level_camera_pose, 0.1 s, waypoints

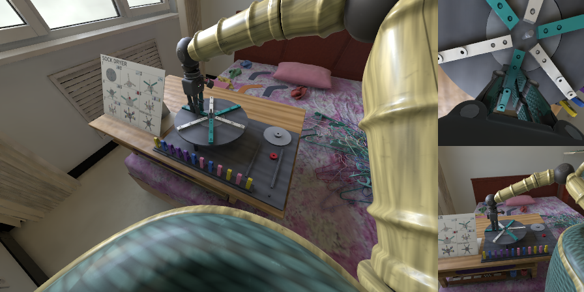R -104 406 579, 0 100 0, -48 0 -88, 18. Camera 522, 0 76 65, 100 0 0
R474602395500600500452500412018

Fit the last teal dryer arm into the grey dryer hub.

R474602395500600499452500412026
